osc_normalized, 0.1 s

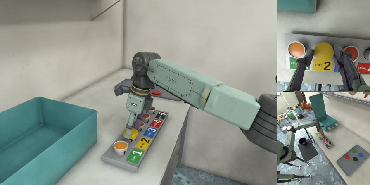R 647 325 68, 16 6 -98, 39 -92 1, 52. Base. Camera 240 787 459, 59 -72 -38, -76 -65 5

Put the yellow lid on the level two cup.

[0.000, -0.001, -0.004, 0.000, 0.000, 0.000, 0.15, 0.000, 0.000, 0.000]
